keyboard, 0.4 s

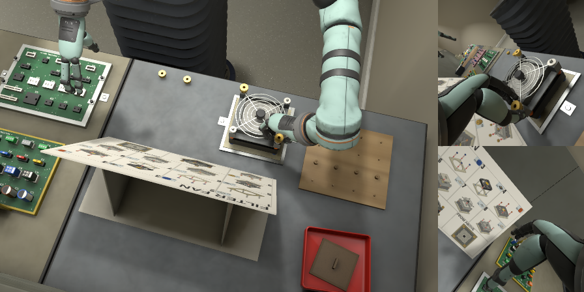R -263 689 459, 0 100 0, -25 0 -97, 81, tips 13 -10 103, 18 89 104, 3 90 105. L 128 837 379, 0 100 0, 89 0 -47, 21, tips 15 -21 105, 20 -55 105, 6 -55 105. Base. Camera 933, 0 92 39, 100 0 0

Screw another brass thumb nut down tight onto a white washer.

R> a1 L> r1 q8 thumb -2 -1 0 index 0 -1 0 middle 0 -2 0
